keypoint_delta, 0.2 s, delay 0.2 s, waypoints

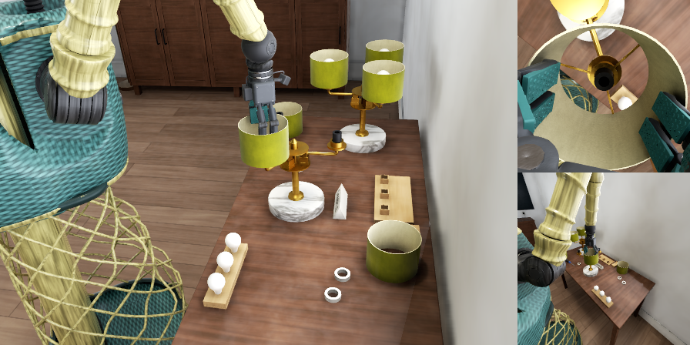R -31 604 1176, -2 100 0, 23 1 -97, 97. Base. Camera 937, -4 53 84, 100 7 0

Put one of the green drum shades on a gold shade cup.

R499502500500500504502500495 B500500500
